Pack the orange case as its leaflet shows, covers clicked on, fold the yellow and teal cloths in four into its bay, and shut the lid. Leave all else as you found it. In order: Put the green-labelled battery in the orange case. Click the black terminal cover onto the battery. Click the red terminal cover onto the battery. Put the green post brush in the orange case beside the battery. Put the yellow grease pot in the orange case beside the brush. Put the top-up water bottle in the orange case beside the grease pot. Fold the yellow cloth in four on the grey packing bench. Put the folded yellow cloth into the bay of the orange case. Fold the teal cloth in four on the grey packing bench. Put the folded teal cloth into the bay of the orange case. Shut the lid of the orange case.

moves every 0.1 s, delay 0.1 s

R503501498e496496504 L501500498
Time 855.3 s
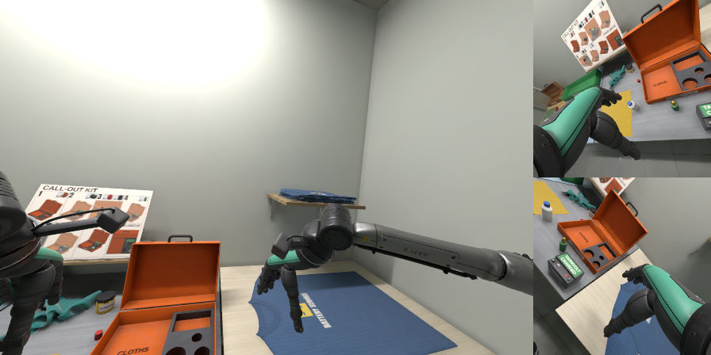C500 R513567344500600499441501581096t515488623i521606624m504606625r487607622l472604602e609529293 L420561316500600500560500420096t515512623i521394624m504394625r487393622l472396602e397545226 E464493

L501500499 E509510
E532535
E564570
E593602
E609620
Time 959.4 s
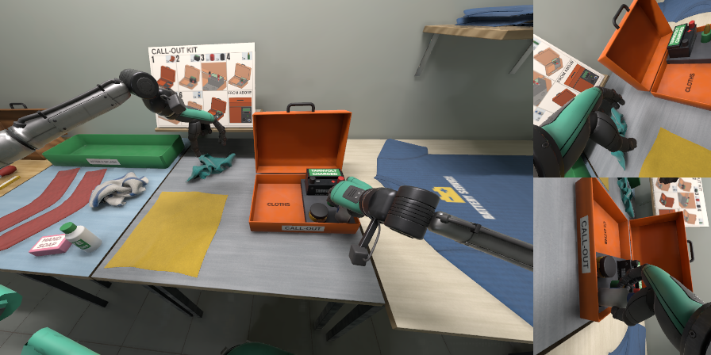C541 R550600329537584539433496574033t515522624i524570625m507569625r490543556l478542551e616557241 L454571369500600500434500425070t515496624i524411625m507411625r490460566l478461560e388538286 E516533

R500511502497500500500
R500510501
R500506500
hold
hold
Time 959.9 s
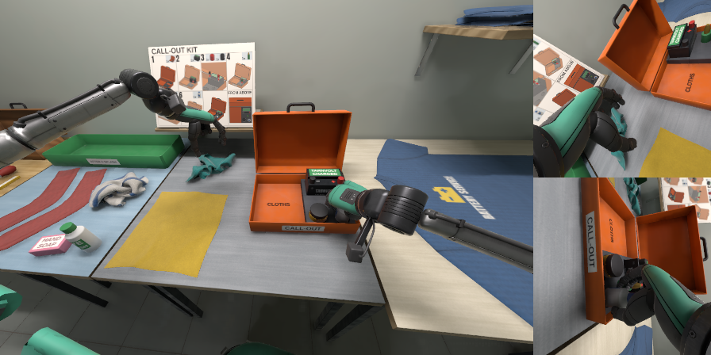C541 R550605330537586534433500574033t515522624i524570625m507569625r490543556l478542551e615558243 L454571369500600500434500425070t515496624i524411625m507411625r490460566l478461560e388538286 E516533

Rt501507499i499496499m500497499
R500499500t501500500i500500501m500499500
Rt500499500i500501500m500501500
Rt500499500i500502500m500502500
R500499499t500499500i500502500m500503500
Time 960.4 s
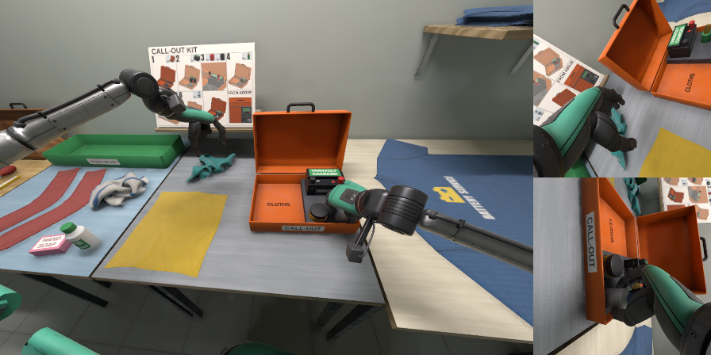C541 R550605330537586534433500574035t515520624i524571626m507570625r490543556l478542551e615558243 L454571369500600500434500425070t515496624i524411625m507411625r490460566l478461560e388538286 E516533

Rt500498500i500503500m500503500
Rt500492500i500508500m500509500r500498504l500499503
Rt500491500i500510500m500511500r500499503
Rt500493500r500498507l501498506
Rl501499503
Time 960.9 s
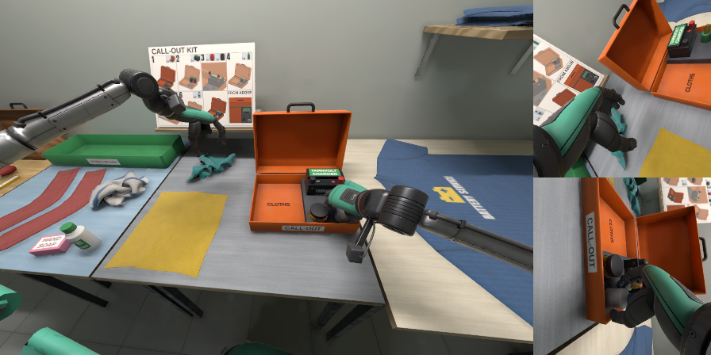C541 R550604330537586534433500574051t515513624i524579625m507579625r490542558l478541553e615558243 L454571369500600500434500425070t515496624i524411625m507411625r490460566l478461560e388538286 E516533

Rr500500504l500500502
Rr500500502l500500502
Rr500500502
R500499500
R498488498r500500502l500500502
R494469495r500499501
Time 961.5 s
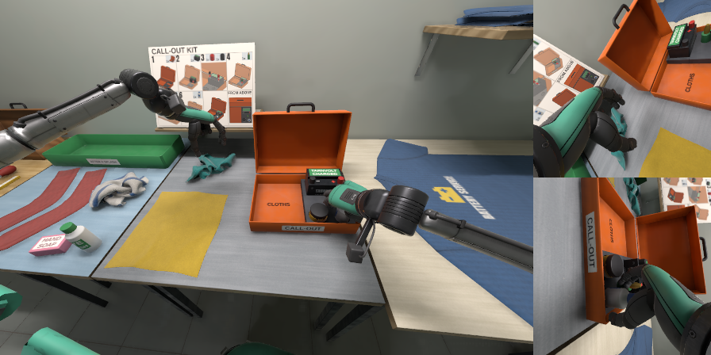C541 R550604330537586534433500574058t515510624i524583626m507583625r490541565l478540558e615558243 L454571369500600500434500425070t515496624i524411625m507411625r490460566l478461560e388538286 E516533

R492453493
R493446494l501499501e502478508
R495457496
R498477498
hold
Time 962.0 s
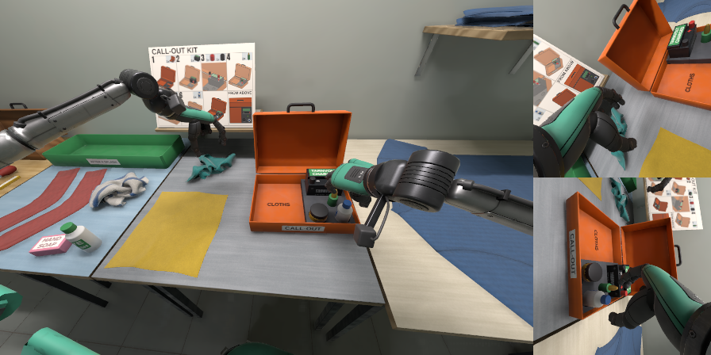C541 R548584327537586534433500574058t515510624i524583626m507583625r490540566l479539560e616550245 L454571369500600500434500425070t515496624i524411625m507411625r490460566l478461560e388538286 E516533

hold
hold
hold
B498504508
B495511523
B491519541
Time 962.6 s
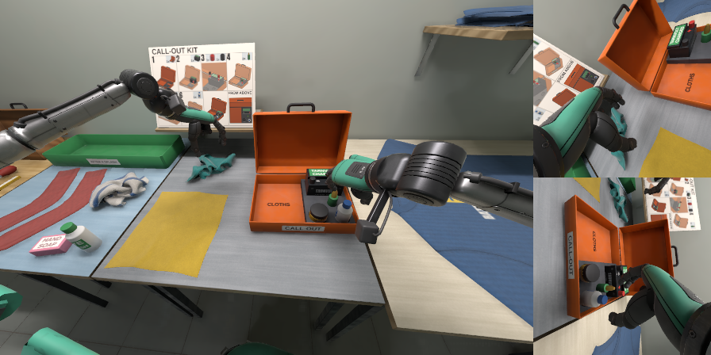C541 R547583327537586534433500574058t515510624i524583626m507583625r490540566l479539560e615550246 L454571369500600500434500425070t515496625i524411625m507411625r490460566l478461560e387538286 E516533

B488526555
B485531565
R498498499500500500500 B483534572
B482534575
B482533574
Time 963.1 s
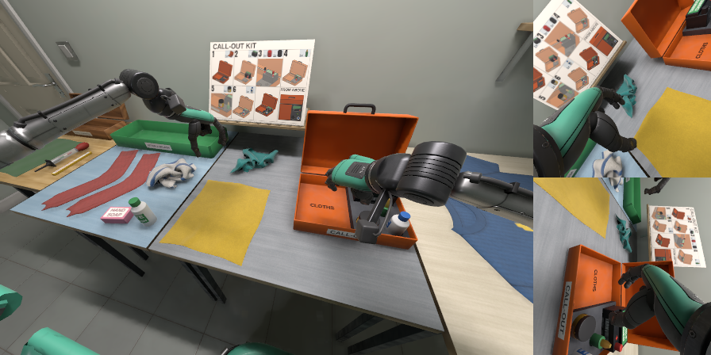C541 R547583327537586534433500574058t515510624i524583626m507583625r490540566l479539560e613550248 L454571369500600500434500425070t515496625i524411625m507411625r490460566l478461560e384538282 E516533

R499499496 B483530567
B486526556
B490520542
B495512526
hold
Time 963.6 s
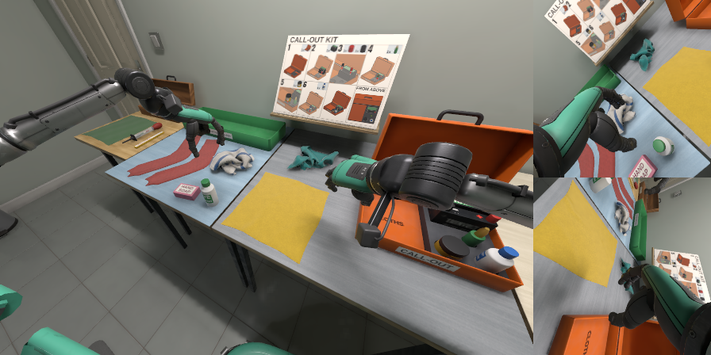C542 R547583325538586534433500574058t515510624i524583626m507583625r490540566l479539560e616550243 L454571366500600500434501425070t515496625i524411625m507411625r490460566l478461560e387538281 E516533

hold
hold
hold
hold
hold
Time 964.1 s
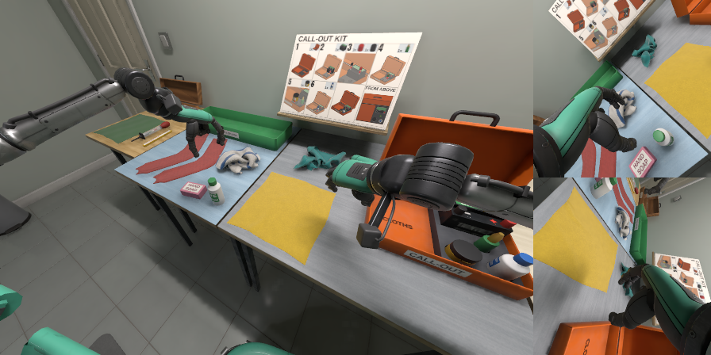C542 R546583324537587534433500574058t515510624i524583626m507583625r490540566l479539560e614549242 L453571366500600500434500425070t515496625i524411625m507411625r490460566l478461560e385538281 E516533

hold
hold
hold
hold
E499500
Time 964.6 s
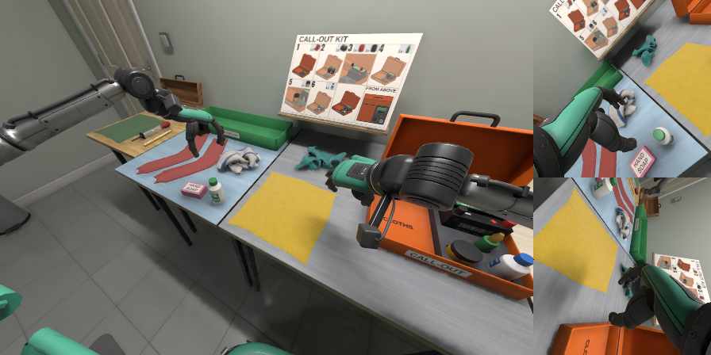C542 R547583324537587534433500574058t515510624i524583626m507583625r490540566l479539560e615550242 L453571366500600500434500425070t515496625i524411625m507411625r490460566l478461560e385538281 E516533

E486500
E458500
E425499
E399498
E392498
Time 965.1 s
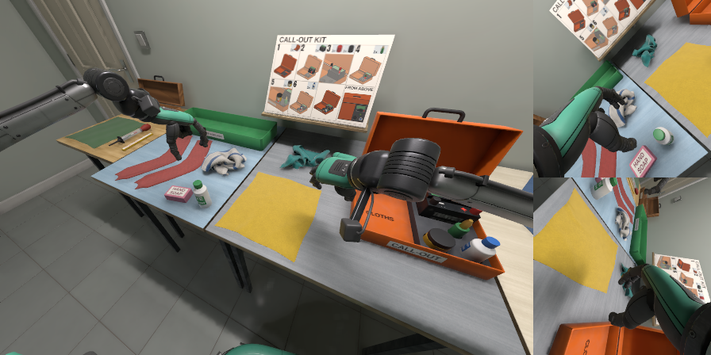C542 R535583329533587538424500566058t515510624i524583626m507583625r490540566l479539560e613549256 L437571359500600500444500417070t515496625i524411625m507411625r490460566l478461560e380538267 E509533

E406498
E438499
hold
hold
hold
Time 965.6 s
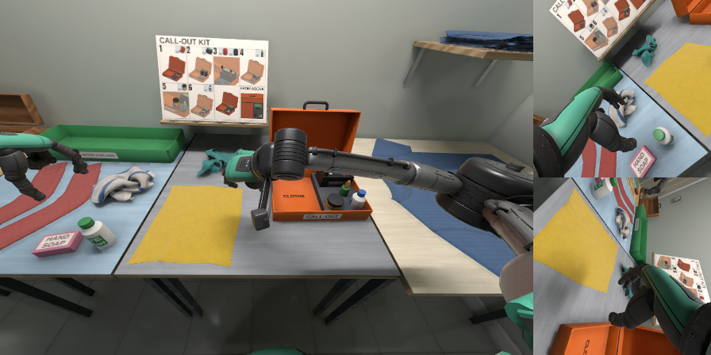C541 R491583335514587548404500529058t515510624i524583626m507583625r490540566l479539560e592550300 L389571322500600500483500402070t515496625i524411625m507411625r490460566l478461560e375538214 E485533

hold
hold
hold
R495506499496511505500t500499500i500501500m500501500 L511511503500498499500t500498500i500503500m500503500
R488512499493522511500 L522521507500497497500t500496500i500505500m500504500
R485516499491528513500 L529528509501496496500t500496500m500504500
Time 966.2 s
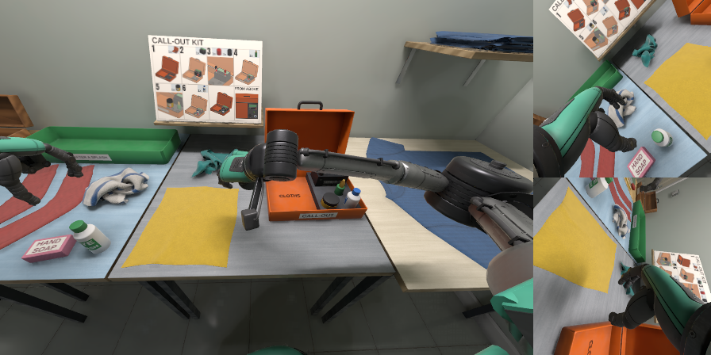C541 R488584334514589544407497536059t515510624i524583626m507584625r490540566l479539560e590550301 L391573322501600500486500401068t515495624i524412625m507412625r490460566l478461560e375538213 E484533

R485515499491528513500 L528528509501496496500t500498500i500501500m500501500
R485514498491528514500 L528527509501496496500t501491500i500504500m500505499r500500498l501500499
R486515498491529514500 L528527509501496496500t500499500i500501500m500501500r501500500l501500500
R486515498491529514500e474518502 L529527509501496497500t500493500i500504500m500504500r500500499l501500499
R486516499491528513500e474517501 L528527509501496497500t500503500i500499500m500498500r500500501l500500501
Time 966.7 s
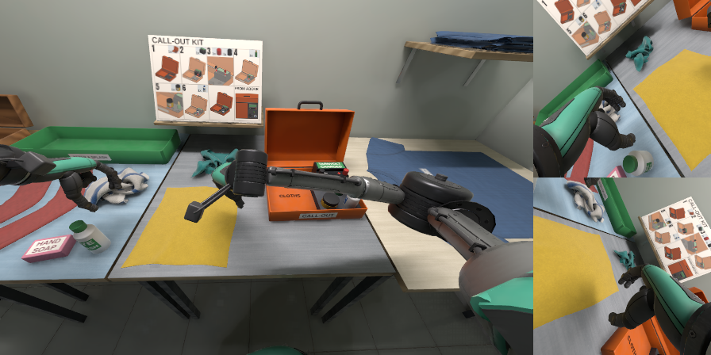C541 R480592333508597522438488578059t515509624i524584625m507584625r490540566l479539560e578561304 L405587327507600501493502400057t515489625i524417625m506417625r490460565l479461559e376542218 E484533

R486516499491528513500e474517499 L528527509501496496500
R487516498491528513500 L527527509501496496500i500498500
R487515498491528514500 L524526508501496497500
R488517498492527513500 L520526506500497498500
R492523498495519509500 L513525503500498498500
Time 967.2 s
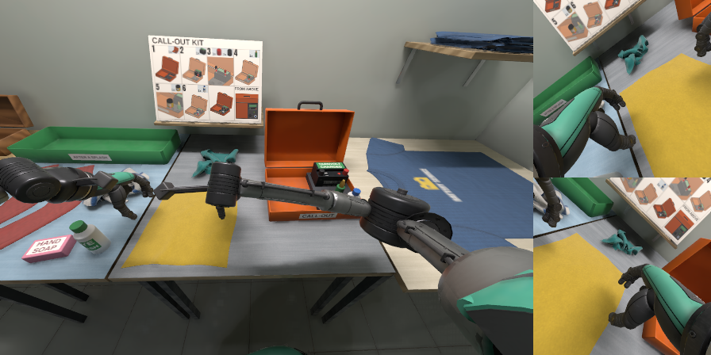C541 R472600333492599506485493599059t515509624i524584625m507584625r490540566l479539560e566570302 L418601332513599503500503400060t515491625i524416625m507416625r490460566l479461560e378548225 E484533

R495527498497510505500 L506523501
R498520498499504502500 L501515499
hold
hold
R501500499
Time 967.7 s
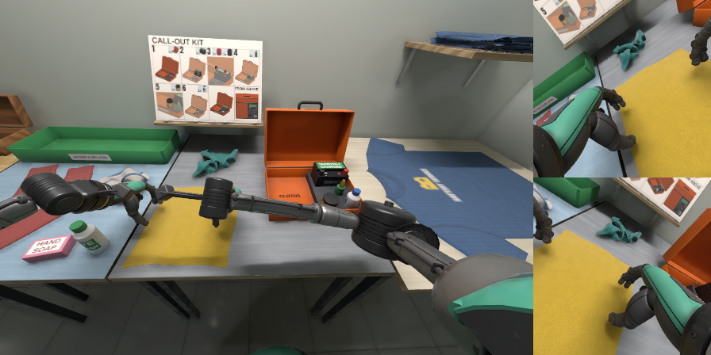C541 R470608332486599503500497600059t515509624i524584625m507584625r490540566l479539560e562576299 L420608333514599503501503400060t515491625i524416625m507416625r490460566l479461560e380552227 E484533

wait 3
R501501498 L500500498
hold
hold
L501500498
hold
hold
R501509499t500501500 L500509499t500499500m500501500
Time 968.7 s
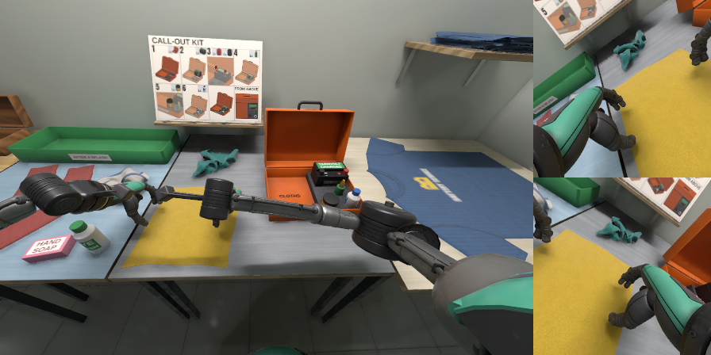C541 R470609332486599503500497600059t515509624i524584625m507584625r490540566l479539560e563576299 L420608333514599503501503400060t515491625i524416625m507416625r490460566l479461560e380552227 E484533

R502517499t500506500i499497500m500497500l500500499e501502499 L500517500t500494500i500503500m500503500r500500499l500500499e504505509
R502520499t500503500i500498500m500498500 L501521500t500498500m500502500r499500500e504506510
R501515500t500503500 L500517500t500496500m500502500r500500499
R501513499t500508500i500496500m500496500r500501498l500501499 L500513499t500489499i500506500m500506500r500500498l501499498
R500510499t500501500i500499500m500499500r500501500l500500501 L500510498t500498500i500501500m500501500r501500500l501500500
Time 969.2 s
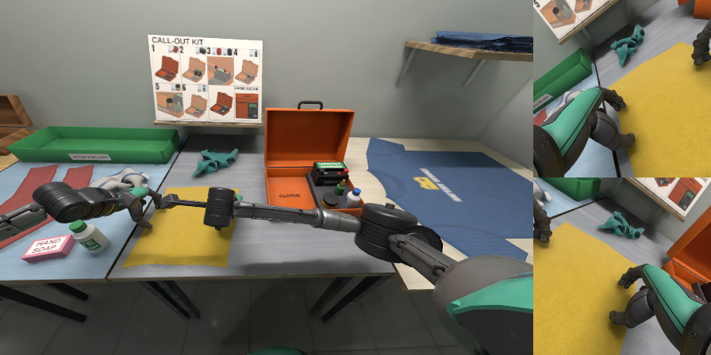C541 R471615332486599503500497600054t515513624i524582626m507582625r490540566l479539559e564577298 L420615333514599503501503400054t515487625i524419625m506418625r490460566l478461559e380553228 E484533

Rt500506500i500496500m500496500r500500499l500500499 L501506498t500502500m500501500r500500501
R501506499t500498500i500501500m500501500r500500501l500500501 Lt499505500
Rt500497500 Lt499506500l500500501
Rt500496500m500501500 Lt500507500
Lt500507500m500499500
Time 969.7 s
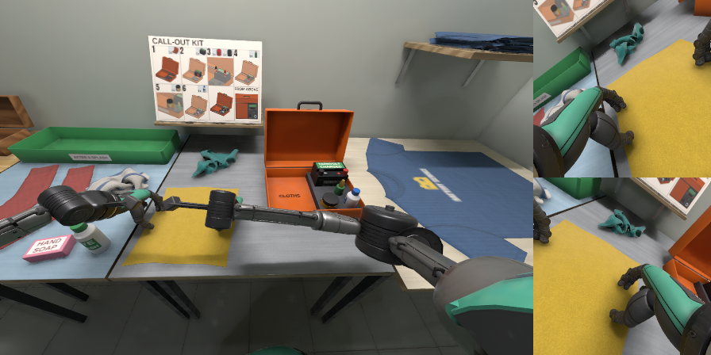C541 R470616333485599503500497600050t516515624i524580626m507580625r490540565l478539559e564578298 L420617333514599503501503400048t515483624i524420625m507420625r490460566l479461559e380554229 E484533

Rt499497500
Rt499504500i500495500m500495500 Lt500497500i500505500m500504500
R500505499
Ri500495500m500495500 Li500505500
Rt499504500i500495500m500495500 L500505499t500496500i500505500m500504500
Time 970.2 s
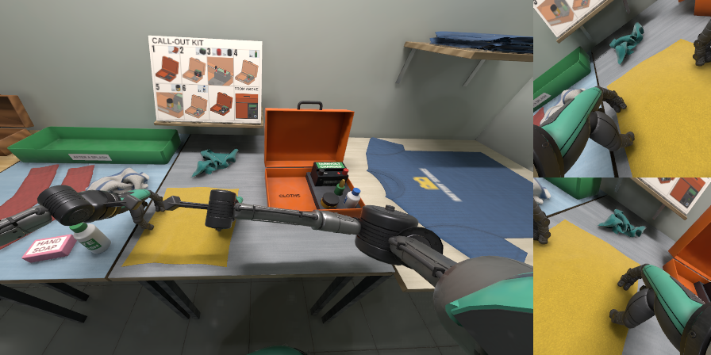C541 R470616333485599503500497600046t516515624i524577626m507577625r490540566l478539560e564578298 L420617333514599503501503400047t515485624i524423625m507423625r490460566l479461560e380554229 E484533

Rt500504500i500494500m500495500 Li500505500m500504500
Ri500494500m500495500 Lt500496500i500505500m500504500
Ri500494500m500495500 Li500505500m500504501
Rt500505500i500494500m500495500 Li500505500m500504501
Ri500494500m500495500 Lt499496500i500505500m500504500
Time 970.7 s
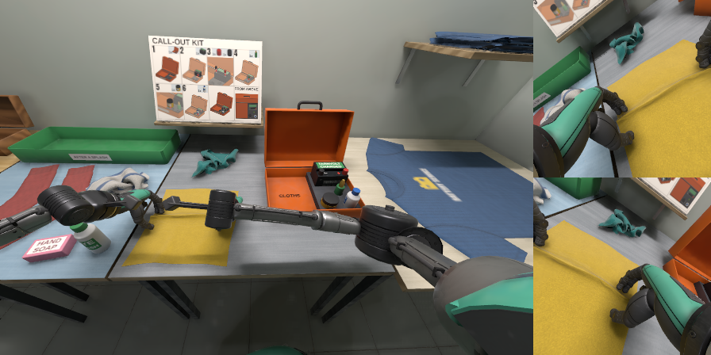C541 R470616333485599503500497600038t515516624i524569626m507570625r490540566l478539560e564578298 L420617333514599503501503400039t516483624i524431625m507428625r490460566l479461560e380554229 E484533

Rt500505500i500494500m500495500 Lt499496501i500505500m500505500
Rt499505500i500494500m500495500 Li500505500m500505500
Rt499505500i500494500m500495500 Lt500495500i500505500m500504500
Rt499506500i500494500m500495500 L500505499t500494500i500505500m500505500
Ri500494500m500495500 Lt500493500i500505500m500505500
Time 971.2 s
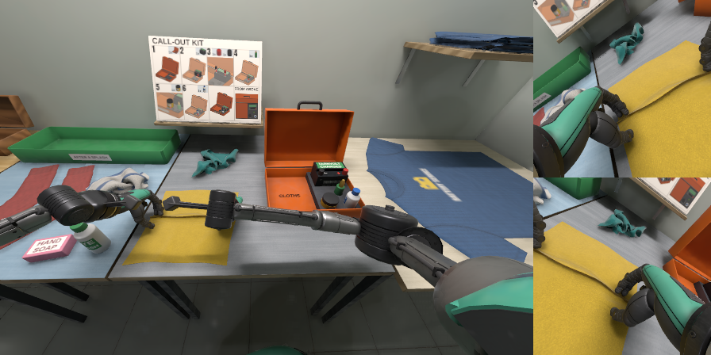C541 R470616333485599503500497600027t516519624i524559626m507562625r490540566l478539560e564578299 L420616333514599503501503400029t515480625i524438625m507435625r490460566l479461560e380554229 E484533

Rt500506500i500494499m500495500 Li500505500
Rt500507500i500493499m500495500 Lt499493500i500505500m500505500
Ri500494499m500495500 Lt499493500i500505500m500505500
Rt499507500m500495500 Lt499493500i500506500m500505500
Rt499507500i500496499m500495500 Lt499493499i500506499m500505500
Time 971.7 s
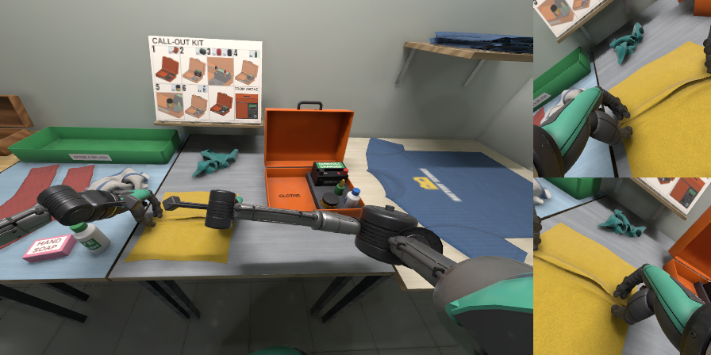C541 R470616333485599503500497600013t516524625i524550625m507555625r490540566l478539560e564578298 L420616333514599503501503400015t516473625i524446626m507441625r490460566l479461560e380554229 E484533

R500505499t499508500m499495500 Lt499492499i500506498m500505500
Rt499507500m499495500 Lt500493500m500505500
Rt499507500m500495500 Lt500494500m499505500
Rt499508499m500499500 Lt500495499i499499501m499502500
Rt499506498i499500500m500498499 Lt500488496i498503499m499506497r500500498l500500498
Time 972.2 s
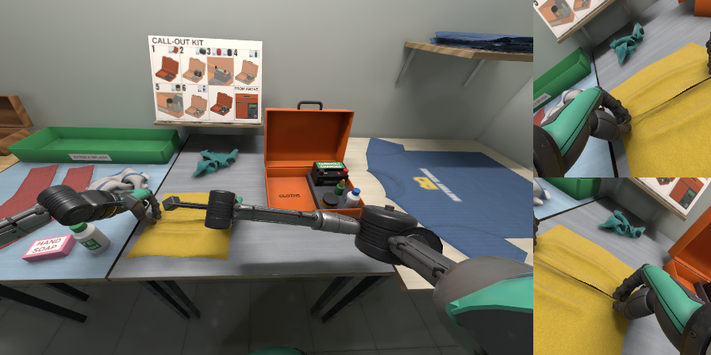C541 R470616333485599504500496600001t516532625i524547625m506550626r490540566l478539560e564578298 L420616333514599504501503400003t515467625i524453624m507446626r490460566l479461560e380554229 E484533

Rt500513496i498496499m499495498r500500499l501500498 Lt501481494i497507498m499509496r500500497
Rt501519494i497493497m499492496r500500497 Lt501481493i498508497m499510495l501500497
Rt501520493i497492497m499491496l501500497 Lr500500497l501499497
Ri497492497r500500497 Lr500500497
Rt500520493r500500497l501500497 Lt501483494m500508496r500500497l501500498
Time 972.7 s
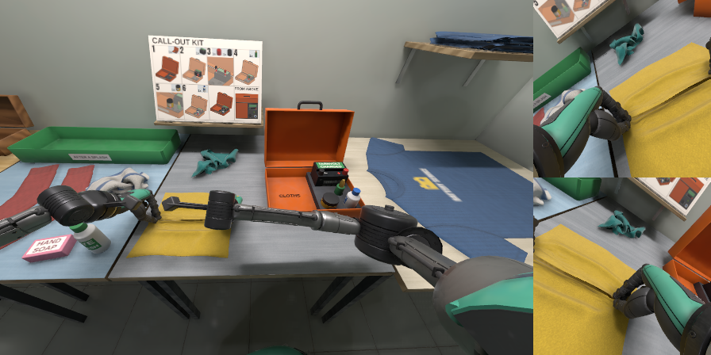C541 R470616333485599504500496600000t517535625i524547624m506548625r490540563l479539558e564578298 L420616333514599504501504400000t516463624i524454624m506449625r490460563l479461557e380554229 E484533

Rr500500497 Lr500500497l500500498
Rt500520493r500500497l500500498 Ll500500498
Rr500500497l500500498 Lm499509496r500499497l500500498
R501505499m498491495l500500498 Ll500499498
R501496499r500501498l500501498 L500496499
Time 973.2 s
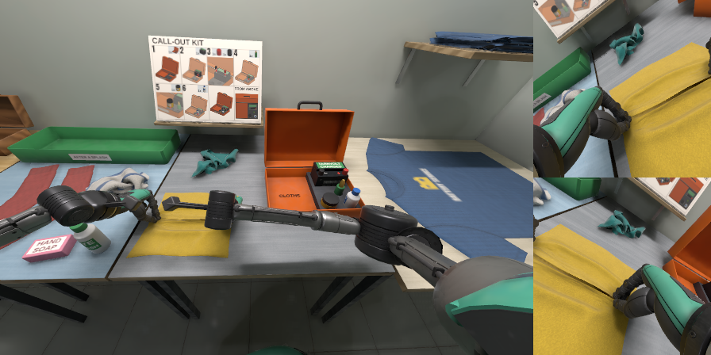C541 R470616333485599504500496600000t517536625i524547625m507548625r491540559l479539554e564578298 L420616333514599504501503400000t516462624i523456624m507449625r490460559l479460553e380554229 E484533

R501484499 L500484499r500499498
R501482499r499501499l500501499 L500483499t501483494l500499499
Rr499501499l500501499 Lr499499499
L500498498r499498499l500499499
Rr500501499l500501499
